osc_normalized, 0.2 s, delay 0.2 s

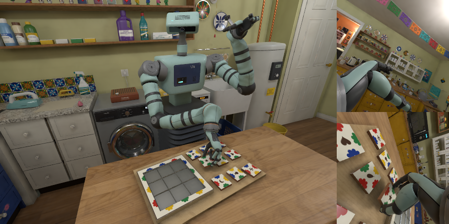R 537 -154 46, -4 -43 -90, 100 -8 0, 31, tips 13 8 105, 13 67 105, 5 37 56. L 452 4 548, 32 -94 -10, -91 -28 -30, 81, tips 13 10 103, 18 -89 104, 3 -89 105. Camera 942 -482 487, -85 34 -40, 39 92 -5

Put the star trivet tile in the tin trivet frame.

[0.054, -0.139, 0.040, -0.002, 0.001, 0.371, 0.58, 0.000, 0.000, 0.000, 0.000, 0.000, 0.000, 0.000, 0.006, -0.009, 0.000, -0.003, 0.000, 0.000, 0.000, 0.000, -1.00, 0.000, 0.000, 0.000, 0.000, 0.000, 0.000, 0.000, 0.000, 0.000]
